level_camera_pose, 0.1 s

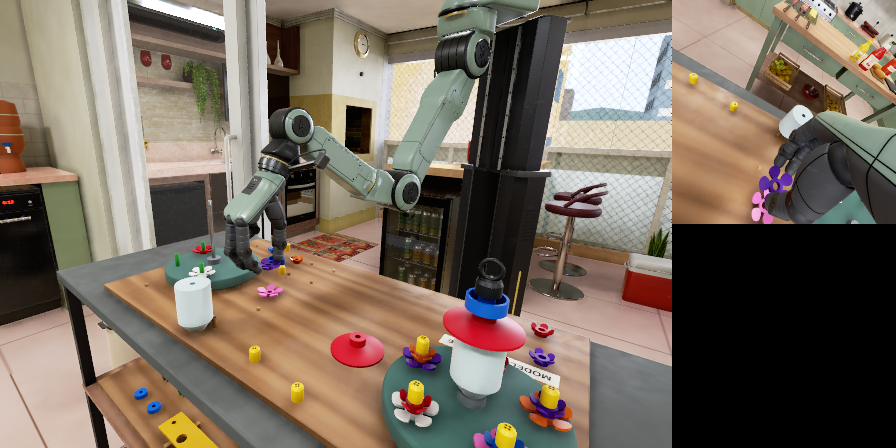R -132 239 610, 14 98 12, -73 18 -66, 34, tips 19 28 149, 31 81 150, 9 82 150, -13 50 70. Base. Camera 345, 1 26 96, 100 -3 0
R467560402514598512427518434034t500500500i500500500m500500500r500500500 B500500500

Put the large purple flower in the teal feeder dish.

R455558408514598510418517446019t501510498i499497499m500497499r500500501
